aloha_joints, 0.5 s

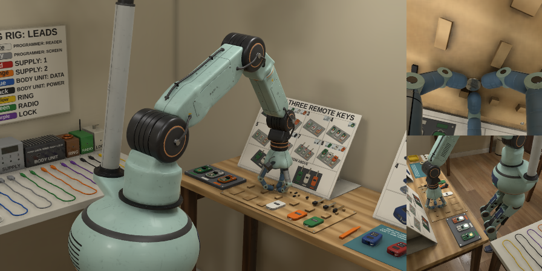R joints -25 50 85 -5 38 -69, 498 250 0, 0 0 -100, -14 99 0, 21, tips 0 -19 133, 16 9 133, -16 9 133. Torso joints 287. Base. Camera -509 -1327 770, 40 87 -30, 91 -41 2
[-0.445, 0.881, 1.486, -0.088, 0.662, -1.199, 0.15, 0.000, -0.019, 0.133, 0.016, 0.009, 0.133, -0.016, 0.009, 0.133, 0.287, 0.000, 0.000, 0.000]

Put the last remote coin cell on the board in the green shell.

[-0.445, 0.880, 1.486, -0.088, 0.662, -1.199, 0.00, 0.000, -0.015, 0.132, 0.013, 0.007, 0.132, -0.013, 0.008, 0.132, 0.287, 0.000, 0.000, 0.000]
